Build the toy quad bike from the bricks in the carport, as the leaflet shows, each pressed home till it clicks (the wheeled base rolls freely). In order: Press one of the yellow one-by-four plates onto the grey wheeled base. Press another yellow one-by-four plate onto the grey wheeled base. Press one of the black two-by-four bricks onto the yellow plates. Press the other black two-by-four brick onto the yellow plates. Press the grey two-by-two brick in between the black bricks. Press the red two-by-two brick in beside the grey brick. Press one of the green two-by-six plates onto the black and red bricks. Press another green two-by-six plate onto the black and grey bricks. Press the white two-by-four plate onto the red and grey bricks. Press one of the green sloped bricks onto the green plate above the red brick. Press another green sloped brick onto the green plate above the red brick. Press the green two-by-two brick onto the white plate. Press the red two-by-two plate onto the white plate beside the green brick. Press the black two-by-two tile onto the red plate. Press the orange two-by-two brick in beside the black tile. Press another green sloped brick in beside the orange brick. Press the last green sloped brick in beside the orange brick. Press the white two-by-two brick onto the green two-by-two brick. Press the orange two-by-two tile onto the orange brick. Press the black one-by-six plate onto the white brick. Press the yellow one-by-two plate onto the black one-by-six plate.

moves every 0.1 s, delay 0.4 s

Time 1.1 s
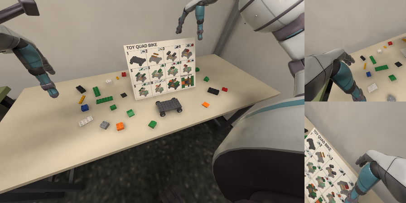C550 R554543409500600500438500578119t521486652i530630654m506630655e647546327 L420553318500600499563499422119t522514652i530370654m506370654e360521214 E461549

hold
R500498500 L500498500e500505502
R500492500e500494500 L500492500e501512506
R500484499e500487500 L500485500e502514509
R500477499e500480500 L500478499e504511510
R501474499500500500500e501475499 L500474499e505506510
R501471500e502471499 L500471500e506499509
R500475500e502473498 L500476500500500501500e505495507
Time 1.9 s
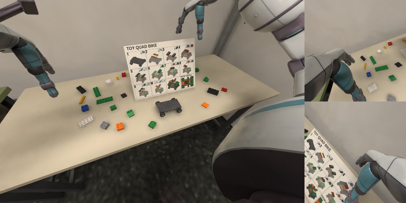C550 R554542409500600500438500578119t521486652i530630654m506630655e646547327 L420553318500600499562499422119t522514652i530370654m506370654e360525215 E461549

R500480500e501477498 L500480500e504494504
R500481500e502478498 L500481500e504493503
R500478501e502475498 L500478500e505491504
R500477501e502474498 L500478500e505491504
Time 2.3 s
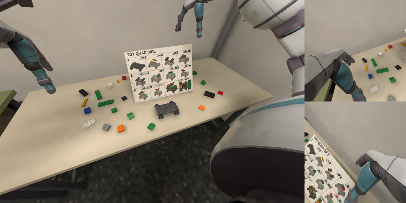C550 R553540411500600500438500578119t521486652i530630654m506630655e645546329 L419551320500600499562499422119t522514652i530370654m506370654e360536220 E461549

R500475500e502473498 L500476500e506491505
R499476499e502472498 L500476500e506492505
R499476500e502471497 L499476500e507493506
R500479500e502473497 L500479500e507495505
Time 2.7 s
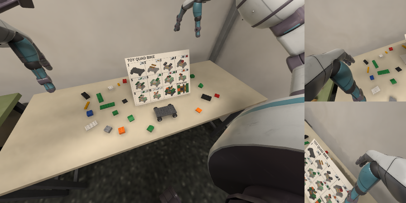C550 R551540412500600500438500578119t521486652i530630654m506630655e644544330 L417551321499600499562500422119t522514652i530370654m506370654e361542224 E461549

R500483501e502478497 L500485500e507497504
R500491501e501486498 L500492501e508504505
R500499501e500495499 L500499501499500499500e507511506
Re500501500 Le504509505
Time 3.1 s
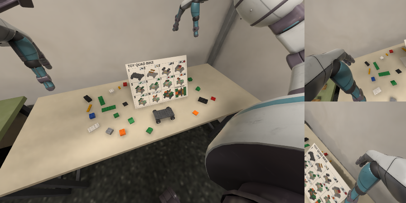C550 R550541414500600500438500578119t521486652i530630654m506630655e643542331 L416551323500600500562500422119t522514652i530370654m506370654e361549228 E461549

hold
hold
hold
B500500499
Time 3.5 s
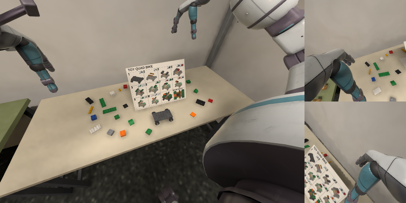C550 R549544416500600500438500578119t521486652i530630654m506630655e643542332 L415555325501600499562499422119t522514652i530370654m506370654e363557231 E461549

B500501491
B500503479
B501504465
B501506453
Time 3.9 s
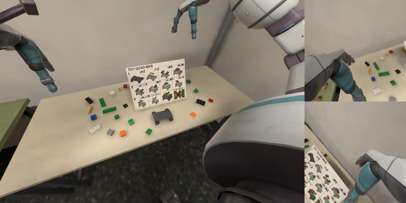C550 R549544416500600500438500578119t521486652i530630654m506630655e643542332 L415554325500600499562499422119t522514652i530370654m506370654e364557231 E461549

B501507441
B502508432
B502509426
B502509422
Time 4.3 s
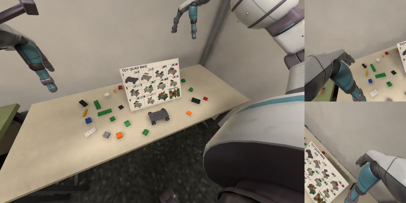C550 R549544416500600500438500578119t521486652i530630654m506630655e641542334 L415554325501600499562499422119t522514652i530370654m506370654e364557229 E461549

B502509420
B502509420
B502510423
B502509428
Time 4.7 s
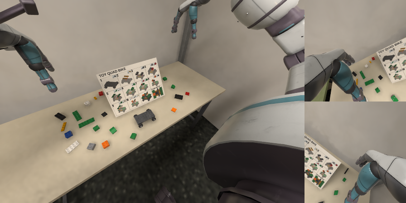C550 R549544416499600500438500578119t521486652i530630654m506630655e640542335 L415554325501600499562499422119t522514652i530370654m506370654e363557227 E461549

B502508436
B501506446
B501505458
B501503471
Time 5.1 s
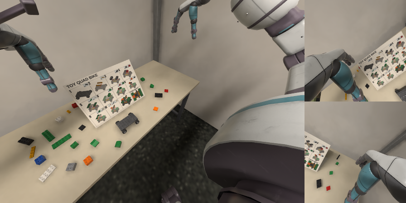C550 R549544416499600500438500578119t521486652i530630654m506630655e640543335 L415554325500600498562499422119t522514652i530370654m506370654e363557227 E461549

B500502485
L498500500
hold
hold
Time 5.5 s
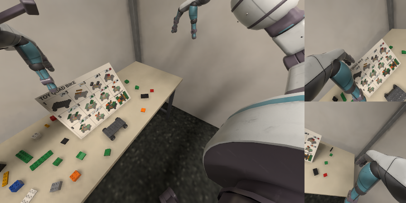C550 R549544416499600500438499578119t521486652i530630654m506630655e642543333 L415554325500600498562499422119t522514652i530370654m506370654e363557230 E461549

hold
hold
E503500
E520501
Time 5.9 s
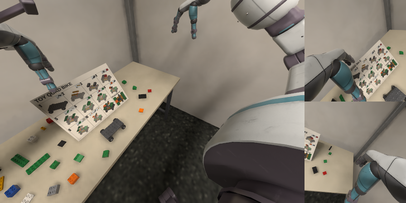C550 R549543416499600500438500578119t521486652i530630654m506630655e643542332 L415554325500600499562499422119t522514652i530370654m506370654e364557231 E461549

E550502
E585504
E614505
E628506
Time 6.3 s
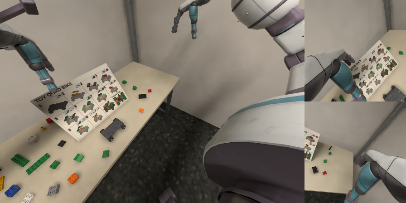C550 R550544415500600500438500579119t521486652i530630654m506630655e644542331 L415554325500600499562499421119t522514652i530370654m506370654e364557232 E461549

E625506
E604505
E569503
hold
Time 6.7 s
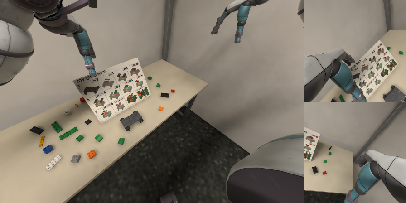C551 R609543390500600500468500595119t521486652i530630654m506630655e669542279 L452554349500600499532499405119t522514652i530370654m506370654e372557278 E481550

hold
hold
hold
hold
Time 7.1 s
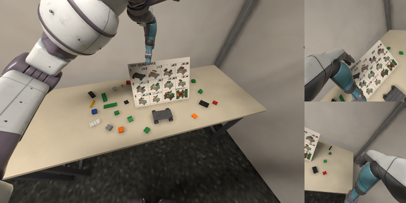C552 R664543334500600500509500600119t521486652i530630654m506630655e675541208 L504553360499600499491499400119t522514652i530370654m506370654e403556328 E505551

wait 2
Li499500500m500505500
Li497500500m500529496
Li494500500m501561476
Li493500499m502562452
Lm502540449
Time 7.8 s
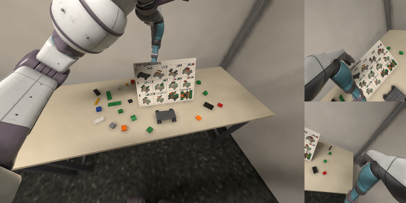C552 R667543329500600500512500599119t521486652i530630654m506630655e674541203 L508553360499600499488499401119t522514652i530370654m506370654e406556331 E506551

Lm502515469
hold
Lm500502493
hold
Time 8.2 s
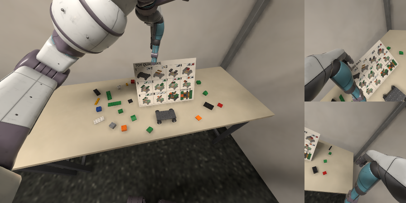C552 R667543329500600500512500599119t521486652i530630654m506630655e674541203 L508553360499600499488499401088t522514652i523373654m507437618e406556331 E506551

Ri499500500m500495500
Ri496500500m500471496
Ri494500499m501438475
Ri493500499m502438452
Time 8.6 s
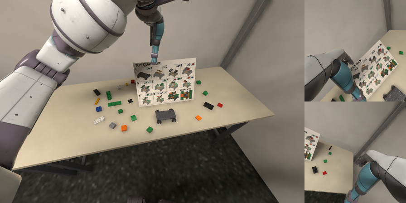C552 R667543329500600500512500599119t521486652i530630654m506630655e674541203 L508553360499600499488499401083t522514652i522374654m508445595e406556331 E506551

Rm502461449
Rm502485469
Rm501496489
Rm500498493
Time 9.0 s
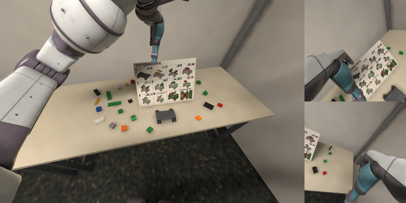C552 R667543329500600500512500599098t521486652i525629653m506580640e674541203 L508553360499600499488499401083t522514652i522374654m508446593e406556331 E506551

hold
hold
hold
hold
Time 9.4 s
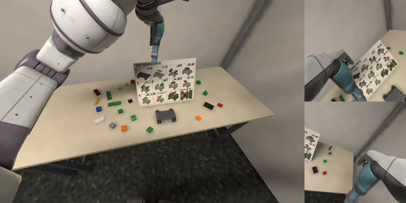C552 R667543329500600500512500599086t521486652i522630653m508555598e674541203 L508553360499600499488499401083t522514652i522374654m508446593e406556331 E506551

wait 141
R495507503500494500500t500502501i500491502 L492507501500496500500t500498501i500503501e488495496
R489515506500486500500t500506501i500487502 L482514502500492500500t500495501i500506500e475488491
R482524510500478500500t500509501i500486501 L471522504500488500500t500491501i500509500e462480485
R478528513500473500500t500511501i500488500 L465527504500485500500t500489501i500509500e456475481
R478528513500473500500t500511501i500490500 L464528505500484500500t500489501i500509500e458475480
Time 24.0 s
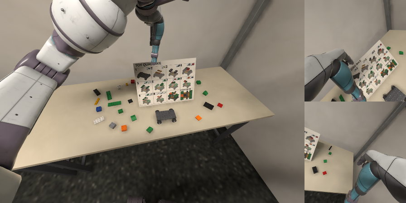C552 R667543329500600500512500599086t521486652i522630653m508555593e674541203 L508553360499600499488499401083t522514652i522374654m508446593e406556331 E506551

R481525511500475500500i500490498 L467525504500486500500i500510500e467478482
R483524510500477501500t500504499i501490492 L470523504500487500500t499496499i499511496e473481484
R483524511501477501500t500506499i502490486 L471523504500487500500t499494499i500511490e475482484
R483525512501477501500t500509500i503491484 L471523504500487500500t500491499i502510485e479487485
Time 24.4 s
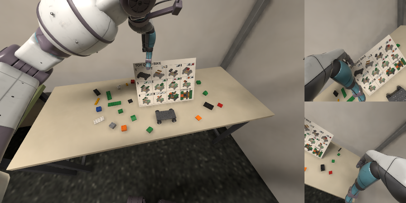C552 R661551333500600500484500599068t521495654i522613654m508554593e674537202 L498562361499600499504499400070t522505654i522384655m508446593e392549325 E506551

R482525512500477501500t500508498i501496492 L471523504500487500500t501492498i503509485e483499487
R481526511500476500500t501509492i501496495 L469525504500486500500t501491493i502508490e483509487
R480525512500475500500t502511484i500497498 L468526505500486500500t502490486i501503496e484512487
R479526513500474500500t502511482 L467527505500486500500t502489482i501503499e484511486
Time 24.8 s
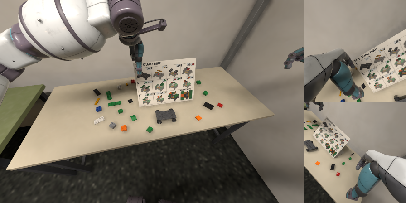C552 R653561337500600500452500587052t522504654i523598646m508554593e672519205 L485572363499600499524499403053t521496654i522400650m508446593e380541319 E506551

R478529513500473501500t500508491 L465528504500485500500t501490487i500504500
R478530514500472501500t499504501i501494498m501500498 L463529505500483501500t500491494
R476533515500470500500t500500498i500499500m501500500 L460532505500482501500t500499501i500503499m500500499
R473535516500467500500t501500498 L458534506500481501500t500504501i500501500m501500500e483512483
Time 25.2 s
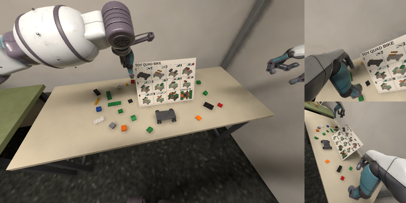C552 R646571342501600500425500566035t523518646i525591636m508554593e670509216 L473582365500600499542499409034t523483646i525410635m508446593e373543313 E506551

R472536516499466500500t501504497i500497499m500500499 L456536506501481500500t500502499e484510482
R472536516499466500500t500501498i500502500m499500500 L455535506501480500500t500498498
R472536516500466499500 L456536506500480500500
R472536516500466499500t500499499m500500501 L456535506500481500500t500496499m499500500
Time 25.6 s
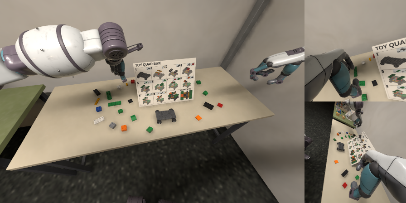C552 R636583348500600501405500531025t523525637i525587634m509555592e666506235 L457594367500600499562499421022t524472634i525414635m508446593e366548307 E506551

R473535517500466500500e473521554 L456535506500481501500t501495499i501505499m499500498e490509486
R473535516499466500500e474528550 L455535505500480501500t500499500i500499500m499500500e491508487
R476532514500469499500 L456535505501480500500t500499500e493510488
R479528512500474499500 L456535506501481500500m500500501e493509489
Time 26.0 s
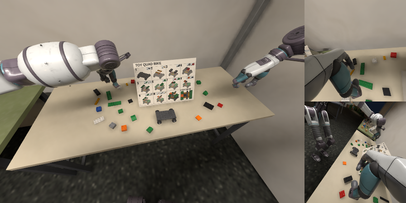C552 R625598354500600500401500483025t524527633i525589635m508554592e658507260 L439608369500600499581499442022t524473633i525414635m509446593e360553299 E506551

R485518509500482499500 L458534505500482500500i500499500
R491511505500488499500 L461533505500483501500
R495507504500492499500 L473529503501488501500
R495507503500493500500 L486525501501493501500
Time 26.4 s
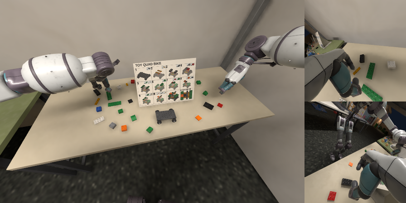C552 R614613361499600500420499440026t524526633i525590635m509555593e647517280 L421623372500600499594500467019t524470633i525415635m508446593e356557294 E506551

R497505502 L496515500
L499506500
hold
hold
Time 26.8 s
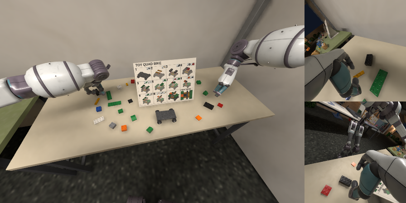C552 R610618363500600500434500425026t524526633i525590635m509555593e641519289 L406636374500600500599500489019t524469633i525414635m508446593e355561291 E506551

hold
hold
L493510498500501500500
L487518496
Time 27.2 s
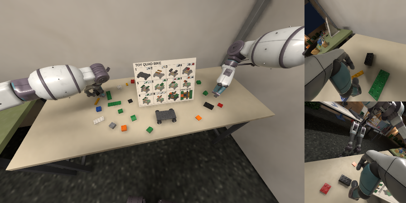C552 R609620364500600500437500422026t524526633i525590635m509555593e639520290 L405640374500600500600500491019t524469633i525414635m508446593e355563291 E506551

L485521495500501499500e494500491
R499499500 L490517497500501499500
L494514498500501500500
L497512498
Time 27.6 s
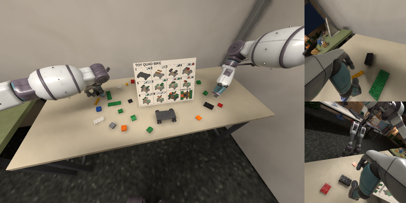C552 R609620364500600500437500422026t524526633i525590635m509555593e639520290 L404641374500600500600500491019t524469633i525414635m508446593e355563290 E506551

L499510500
L500509500
L500506500
hold
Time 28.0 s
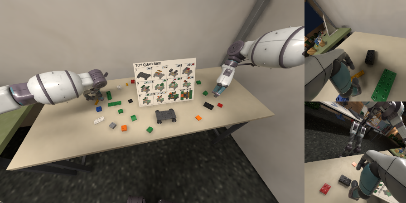C552 R609620364500600500437500422026t524526633i525590635m509555593e640520290 L399649372500600500599500489019t524469633i525414635m508446593e353564288 E506551

L500500500
hold
hold
L500502500
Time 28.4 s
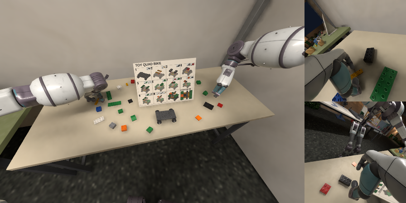C552 R609620364500600500437500422026t524526633i525590635m509555593e639520290 L399653372500600500599500489019t524469633i525414635m508446593e354565288 E506551

L500503500
L500504500
L500503500
hold
hold
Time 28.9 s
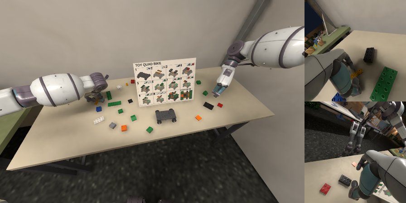C552 R609620364500600500437500422026t524526633i525590635m509555593e639520290 L399653372500600500599500489019t524469633i525414635m508446593e353565288 E506551

L501502499t500497501i500503501
Lt500496501i500504501
Lt500496500i500504501
L500501499t500497500i500504501
Li501504501
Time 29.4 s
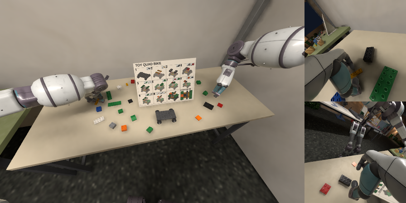C552 R609620364500600500437500422026t524526633i525590635m509555593e639520290 L399654372500600500599500489019t524469633i526414635m508446593e354566288 E506551

Li501505500
Lt500498500i501505500
Lt500497499i500505500
Lt500497500i500504501
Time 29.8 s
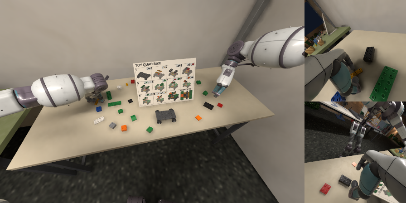C552 R609620364500600500437500422026t524526633i525590635m509555593e639520290 L399654372500600500599500489013t524465633i526418635m508446593e354566288 E506551

Lt500497500i500504501
Lt500497500i501504500
Lt500496500i501505500
Lt500501500i499500500
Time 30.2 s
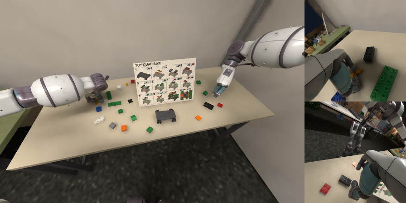C552 R609620364500600500437500422026t524526633i525590635m509555593e639520290 L399654372500600500599500489007t524463633i527424635m508446593e354566287 E506551

Lt500498498i500502499m500500499
L500498500m500500497
L500494500t500496499i500504499
L500491500m500500497
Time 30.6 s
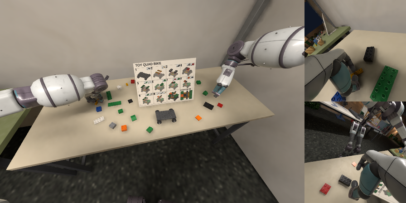C552 R609620364500600500437500422026t524526633i525590635m509555593e639520290 L399654372500600500599500489002t524460634i527428635m508446593e354566287 E506551

L500490500t501496499i501504499m500500497
L500489500t501494498i501505498
L500486500i501506497m500500498
L500477500t501493497m500500498e497488500
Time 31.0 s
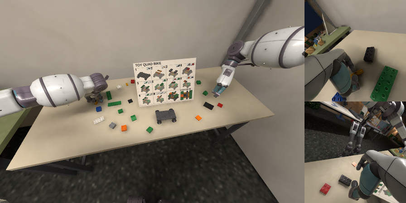C552 R609620364500600500437500422026t524526633i525590635m509555593e639520290 L399653372500600500599500489002t524459633i527429635m508446590e353565287 E506551

L503468499500501500500
L516467496500505500500t501492496i501508496m500500498
L532474491500509499500
L545485487501513499500t502490496i502509496m500500498
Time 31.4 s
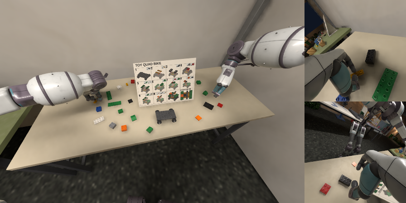C552 R609620364500600500437500422026t524526633i525590635m509555593e639520290 L399648372500600500599500489001t524459633i527429636m508446587e353564287 E506551

L551495485501515499500e508504510
L554501485501516499500e510505513
L555501485502516498500t502489495i502510494m500500498e511504514
L555500485502516498500
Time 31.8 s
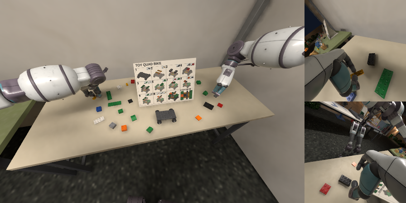C552 R609620364500600500437500422026t524526633i525590635m509555593e639520290 L405636370501600501598500483001t524459633i527429636m508445585e352560287 E506551

L554500484502516499500t502488495i502511494
L554500484502516499500i501512493m500499499
L554500484502515499500t502487494m500499498e518509519
L554501485502515498500e521507521
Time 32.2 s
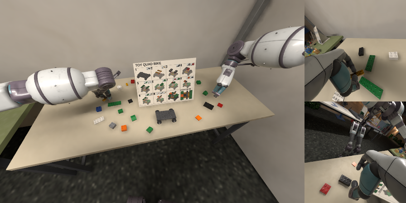C552 R609620364500600500437500422026t524526633i525590635m509555593e639520290 L427635364502600503592499461001t524459634i528429636m508445583e355561292 E506551

L554500485502516499500t502485493i503513493e523509521
L554500484502516499500e526510521
L554500484502516499500t502485492i503514492m500500499e528510522
L555501484502516499500e530510522
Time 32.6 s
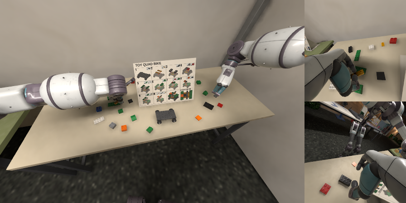C552 R609620364500600500437500422026t524526633i525590635m509555593e639520290 L449635357504600505581500442002t524459634i527429636m508445581e363566299 E506551

L555500485502516499500e532510522
L554500485503516499500e532508521
L554500484503516499500e535509521
R500500500 L554500484503516499500e537508520
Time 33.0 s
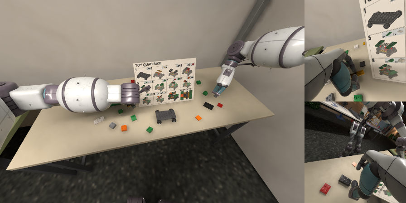C552 R609620364500600500437500422026t524526633i525590635m509555593e639520290 L471635351507600507566501425001t525458634i529429636m508444580e373570308 E506551

L554500484503516499500e538507519
L554500484503516500500e540506519
L553501484503515500500e541506517
L550505486503514500500e538507514
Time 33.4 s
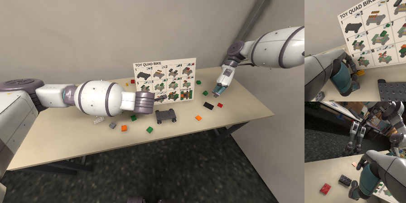C552 R609620364500600500437500422026t524526633i525590635m509555593e639520290 L494635344509599509548504412001t525458634i530429636m508444580e388573317 E506551

L543510488502513499500e532506510
L526517492501508499500
L509519497
L500513500
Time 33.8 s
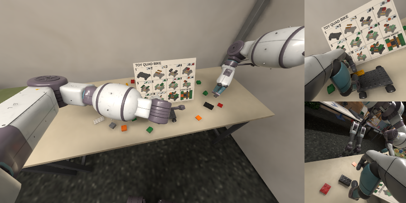C552 R609620364500600500437500422026t524526633i525590635m509555593e639520290 L516635338510599511527508404001t525458634i530429636m508444580e404576325 E506551

hold
hold
hold
L498501497500500498500t502486493i500514491m500500499
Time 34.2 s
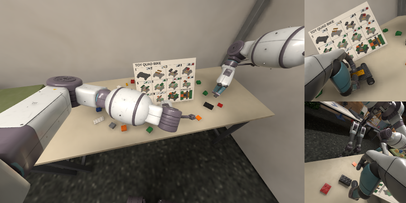C552 R608620364500600500437500422026t524526633i525590635m509555593e639520290 L528640334512599512515510402001t525458634i530429636m508444580e414579327 E506551

L495501495501499496500
L493501493501499495500
L494501493500499495500
L496501495500499497500
